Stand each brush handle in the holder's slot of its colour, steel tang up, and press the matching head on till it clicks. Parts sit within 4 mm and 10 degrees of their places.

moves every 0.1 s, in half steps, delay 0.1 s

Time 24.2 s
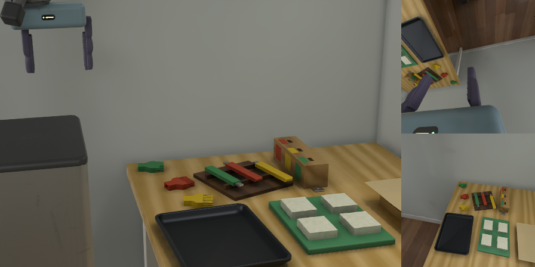C518 R437554492501600500403501478072e433482413

hold
B500500496
B500500487
B500500473
B500500460
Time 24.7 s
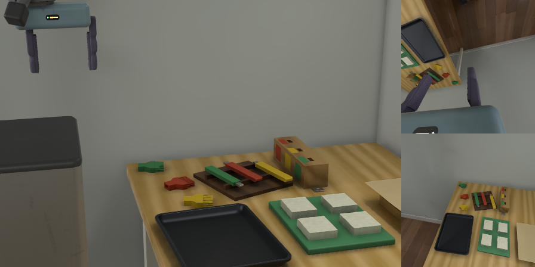C518 R440554492501600500402501480072e433482413

B500500449
B500500439
B500500432
B500500429
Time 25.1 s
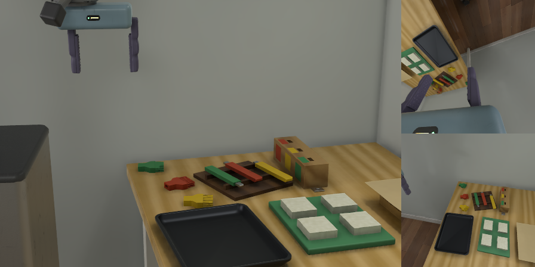C518 R457554490501600500400501497072e437482413

B500500427
B500500427
B500500429
B500500436
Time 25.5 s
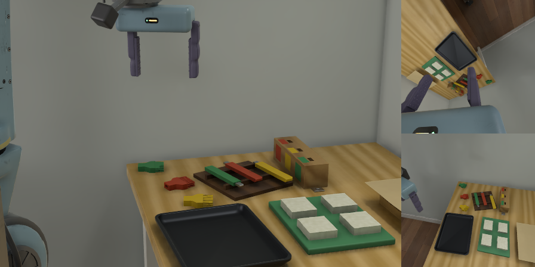C518 R479554483500600500402500519072e442482412

B500500442
B500500452
B500500465
B500500477
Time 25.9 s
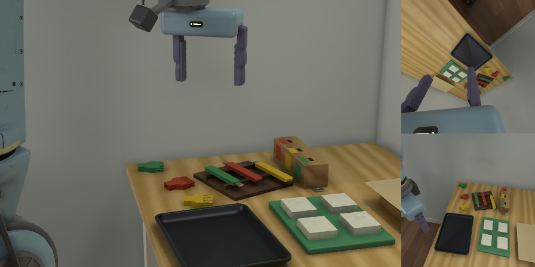C518 R494554475500600500406500535072e446482411

B500500489
hold
hold
hold
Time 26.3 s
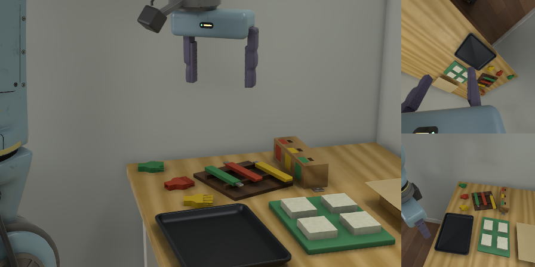C518 R496554473500600500407501538072e447482410

hold
R500504500
R500516500e500516500
R500532500e500534500
R500544500e500544500
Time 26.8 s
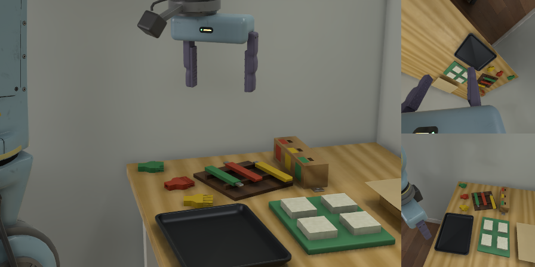C518 R496556473500600500407501538072e447483410

R500546500e500542500
R500540500e500540500
R500526500e499534498
hold
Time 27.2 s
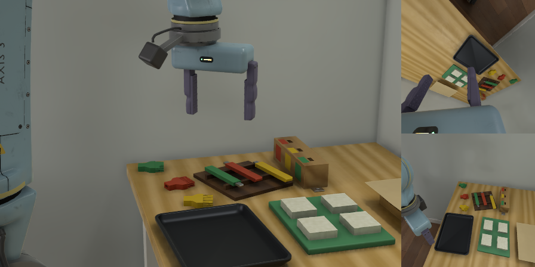C518 R496565473500600500407501538072e447492410

hold
R500500500
hold
hold
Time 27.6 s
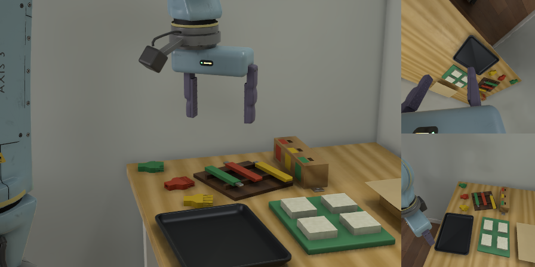C518 R496566473500600500407501538072e447494410

R500500504499508503460
R501500509499516506460
R504502517499526510460
R505504523500532512470
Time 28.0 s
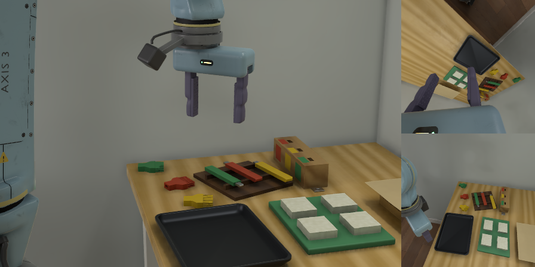C518 R496566474498600499411498545052e448495411

R509506532500536512500
R508506542499536513500
R512508552499536513500
R516512561499536513500
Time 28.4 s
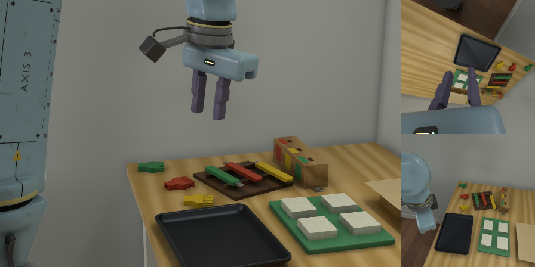C518 R498567482488599501427491568028e455496417

R518514569499536513500
R520516575500534512500
R522520579500536512500
R522522581500536514500
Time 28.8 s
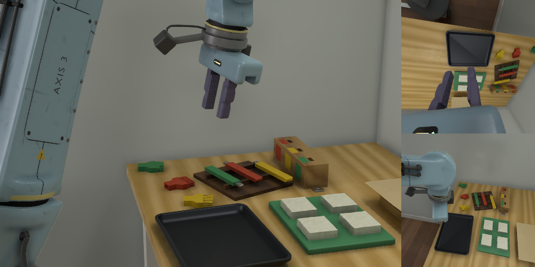C518 R502571500479598505452486587028e467502432

R522526581500536514500
R521528580500536512500
R522530579500536512500
R524532582500536512500
